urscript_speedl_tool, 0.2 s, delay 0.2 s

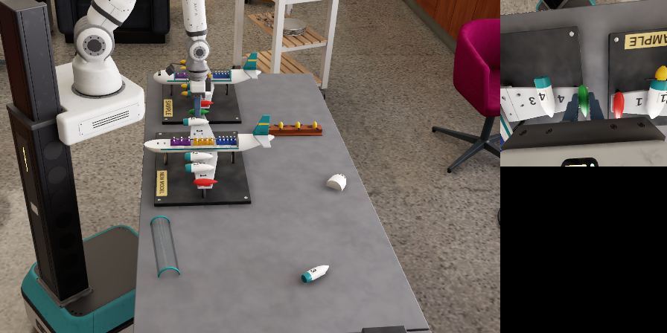R -128 979 1795, 0 100 0, -12 0 99, 18. Base. Camera 1073, 3 55 83, 100 -5 0

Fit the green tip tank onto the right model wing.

speedl(in_tool([0.001, 0.000, 0.031, 0.00, 0.00, 0.00]), a=5)
rq_move(255)
set_base([0.000, 0.000, 0.00])
